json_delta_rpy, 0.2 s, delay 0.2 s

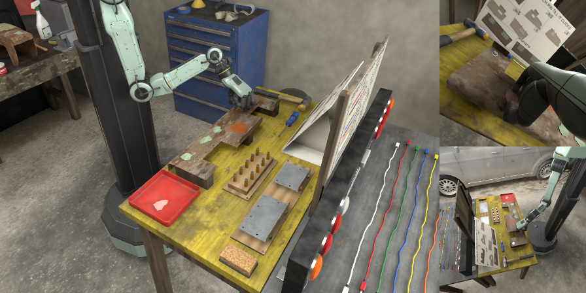R 340 383 859, 0 0 -100, 94 35 0, 14, tips 22 32 129, 23 78 131, 8 52 89, -14 48 80. Base. Camera 1271 -412 1628, -63 46 -63, 59 80 -1

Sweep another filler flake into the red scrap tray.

{"arm": {"position": {"x": 0.0, "y": 0.0, "z": 2.1}, "grip": 0.00, "thumb": {"thumb_x": 0.9, "thumb_y": 3.5, "thumb_z": -2.0}, "index": {"index_x": 0.6, "index_y": -1.7, "index_z": -0.8}, "middle": {"middle_x": 0.0, "middle_y": 0.0, "middle_z": -3.1}, "ring": {"ring_x": 0.0, "ring_y": -0.1, "ring_z": -3.7}}}
